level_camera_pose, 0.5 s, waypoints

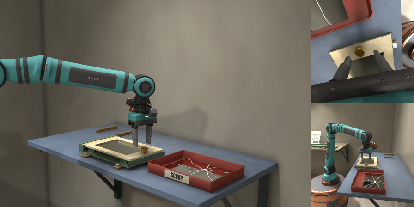R -46 402 1435, -1 100 0, -73 0 -69, 58. Base. Camera 492, 0 17 99, 100 -1 0
R488600609499600500427500431058 B500500500

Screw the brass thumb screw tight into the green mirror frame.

R491607609500600500427500431058
